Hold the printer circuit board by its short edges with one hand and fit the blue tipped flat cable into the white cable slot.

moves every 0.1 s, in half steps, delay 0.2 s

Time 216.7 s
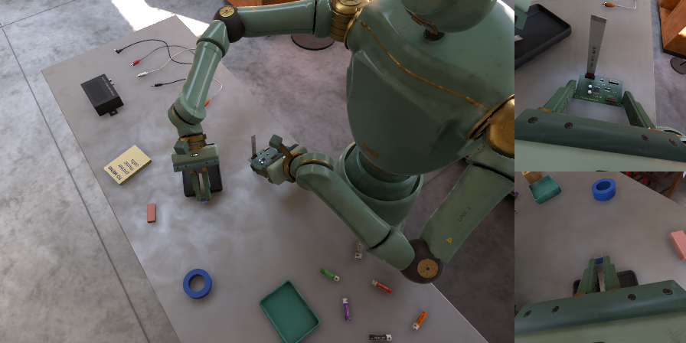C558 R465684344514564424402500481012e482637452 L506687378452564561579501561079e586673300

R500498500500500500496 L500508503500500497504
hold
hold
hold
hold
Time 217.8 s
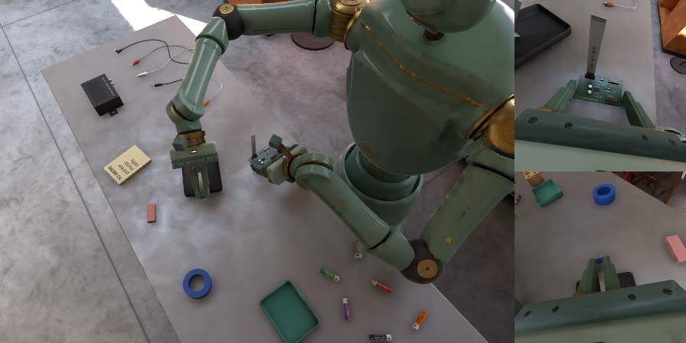C558 R465678345515564425402498479012e482633453 L506687378453564561579500561079e586673300

R512480522498472527500
R512486519499472525500
R513490520499472525500
R512490519499472525500
R513490520496472525500
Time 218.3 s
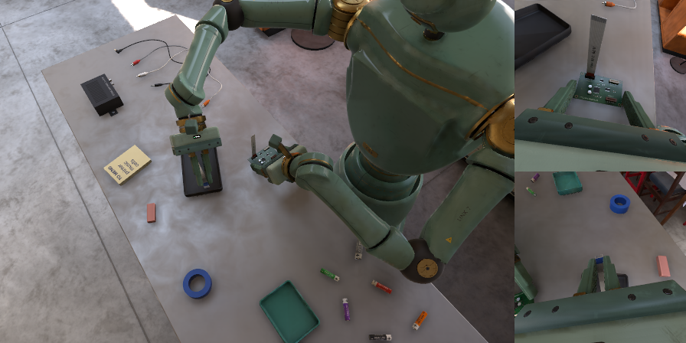C558 R468672349517567428413476457012e482631458 L506687378453564561579500561079e586673300

R512490519496472525500
R512490519498472524500
R511492520498472524500
R513492520498472524500
R513494520496472525500
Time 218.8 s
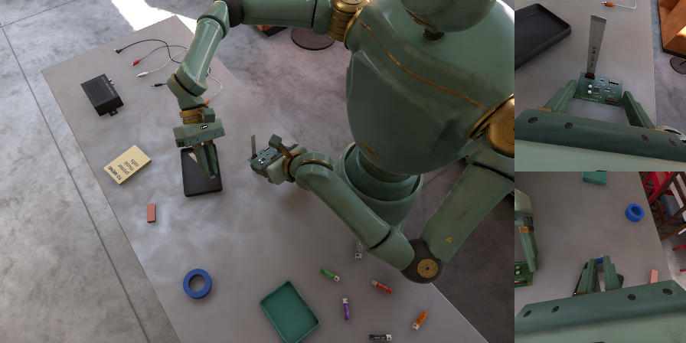C558 R471669355519570431434456438012e483631462 L506687378453564561579500561079e586673300

R512494519496472525500
R511494520498470524500
R512494522498470524500
R512494522496470523500
R512494519496472523500
